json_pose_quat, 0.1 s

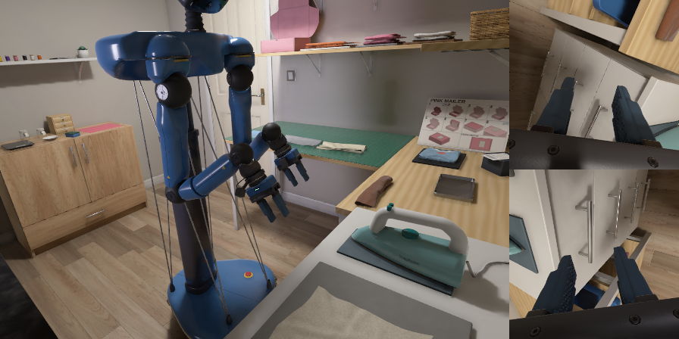R 426 -207 899, 53 0 -85, -85 0 -53, 45. L 402 76 900, 53 0 -85, 85 0 53, 45. Base. Camera 764 -977 1380, -44 82 -36, 89 45 -6
{"right": {"position": [0.426, -0.207, 0.899], "rotation": [0.194, -0.679, 0.680, -0.194], "gripper": 0.045}, "left": {"position": [0.402, 0.076, 0.900], "rotation": [0.194, 0.679, 0.680, 0.195], "gripper": 0.045}, "base": [0.000, 0.000, 0.000]}

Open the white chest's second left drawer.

{"right": {"position": [0.426, -0.206, 0.900], "rotation": [0.194, -0.679, 0.680, -0.195]}, "left": {"position": [0.402, 0.077, 0.900], "rotation": [0.195, 0.679, 0.680, 0.195]}, "base": [-0.016, -0.014, -0.090]}
